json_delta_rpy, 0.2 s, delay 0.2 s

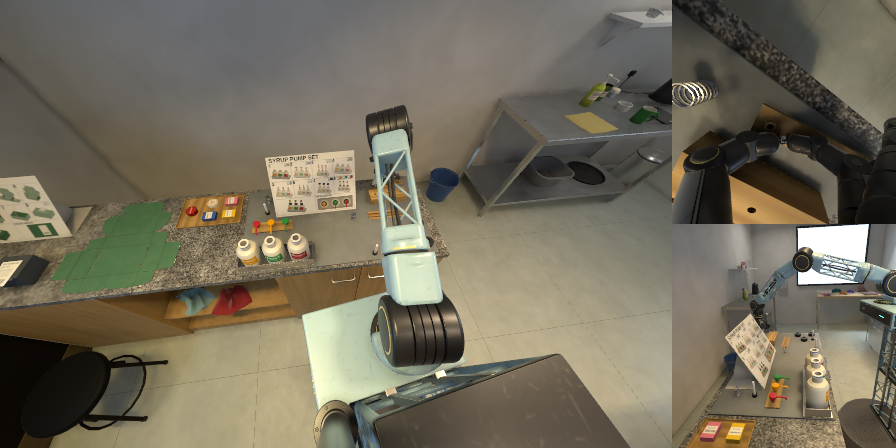R 839 -300 19, 0 0 -100, 43 -90 0, 8, tips 0 -18 159, 30 124 157, 0 13 161, -30 124 157. Base. Camera 10 184 941, 56 -15 -81, -26 -97 0

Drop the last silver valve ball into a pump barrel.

{"arm": {"position": {"x": 0.1, "y": -0.1, "z": 2.0}, "grip": 0.00, "thumb": {"thumb_x": 0.0, "thumb_y": 1.8, "thumb_z": 0.5}, "index": {"index_x": 0.0, "index_y": -4.0, "index_z": 3.0}, "middle": {"middle_x": 0.0, "middle_y": -2.1, "middle_z": 0.4}, "ring": {"ring_x": 0.0, "ring_y": -4.0, "ring_z": 3.0}}}
